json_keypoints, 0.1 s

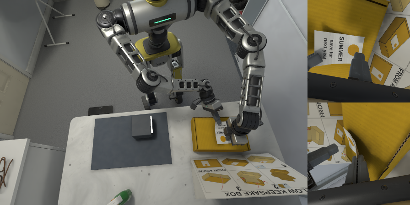R 526 154 125, 81 17 -56, -55 -11 -83, 0. L 618 154 146, 12 -4 -99, 95 -28 13, 0. Base. Camera 656 -167 910, -40 4 -91, 29 95 -8
{"right": {"points": [428.2, 133.6, 191.5, 531.3, 155.3, 133.1, 520.2, 153.1, 116.2]}, "left": {"points": [602.9, 158.3, 265.0, 627.1, 150.8, 147.3, 608.1, 156.5, 144.7]}, "base": [0.0, 0.0, 0.000]}

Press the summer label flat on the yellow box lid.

{"right": {"points": [420.7, 132.0, 173.3, 524.9, 153.8, 117.0, 514.1, 151.6, 99.9]}, "left": {"points": [603.5, 136.5, 251.9, 628.5, 129.2, 134.3, 609.6, 135.2, 131.7]}}
